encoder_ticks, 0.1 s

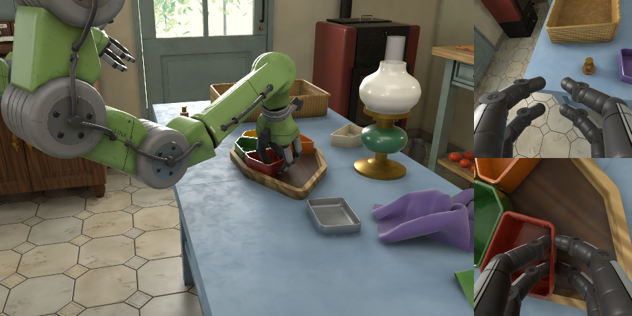R joints 13 -15 58 69 154 112 -129, 562 -262 38, 38 9 -92, -12 -98 -15, 0, tips 19 -6 147, 18 7 146, -18 7 146, -18 -7 145. L joints 27 18 41 63 65 -99 62, 707 358 200, 73 -26 -63, -52 -81 -27, 17, tips 18 16 147, 18 -17 147, -18 -17 147, -18 16 147. Torso joints 639. Base. Camera -305 -678 444, 79 49 -38, 52 -85 -1
2196,1879,2712,2836,3796,3322,580,0,19,-6,147,18,7,146,-18,7,146,-18,-7,145,2356,2255,2511,2761,2791,919,2751,17,18,16,147,18,-17,147,-18,-17,147,-18,16,147,639,0,0,2048

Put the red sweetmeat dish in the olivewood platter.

2197,1882,2711,2831,3797,3324,578,0,19,-7,147,18,8,146,-18,8,146,-18,-8,145,2273,2157,2540,2871,2635,962,2761,17,18,17,147,18,-16,147,-18,-17,147,-18,16,147,639,0,0,2048
